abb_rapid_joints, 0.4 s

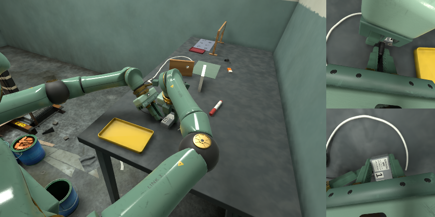R joints 116 21 -89 68 -128 103 -163, 713 -134 18, 20 1 -98, -2 -100 -1, 39. L joints 102 5 -73 50 -95 79 -76, 688 -85 17, -2 -71 -71, -100 3 0, 12. Torso joints 110. Camera 199 -362 522, 69 36 -63, 51 -86 6
T_ROB_R: MoveAbsJ [115.6,21.1,-89.2,68.2,-127.8,102.7,-163.4], vmax, fine, tool0;
T_ROB_R: g_MoveTo 38.8;
T_ROB_L: MoveAbsJ [102.4,4.5,-72.6,50.1,-95.4,79.4,-76.3], vmax, fine, tool0;
T_ROB_L: g_MoveTo 12.5;
Set_torso [109.9];

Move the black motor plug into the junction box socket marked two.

T_ROB_R: MoveAbsJ [115.7,21.3,-89.4,68.1,-127.9,102.8,-164.0], vmax, fine, tool0;
T_ROB_R: g_MoveTo 24.1;
T_ROB_L: MoveAbsJ [101.9,7.3,-72.5,53.5,-95.6,79.1,-75.5], vmax, fine, tool0;
T_ROB_L: g_MoveTo 0.4;
